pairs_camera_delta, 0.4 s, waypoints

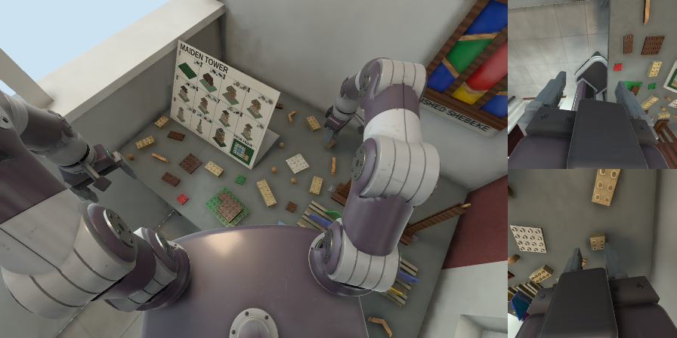R 284 -123 875, -1 47 88, 71 -62 34, 43. L -362 40 613, 1 47 88, 78 -55 28, 94. Base. Camera 781, 0 -47 -88

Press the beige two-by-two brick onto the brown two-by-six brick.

R: position x=+7 y=-1 z=+8 rotation rx=+0.4 ry=+1.0 rz=+0.8 | L: position x=+0 y=+0 z=+0 rotation rx=-0.1 ry=+0.0 rz=+0.0 | base forward=+0 left=+0 turn_left=+0.0
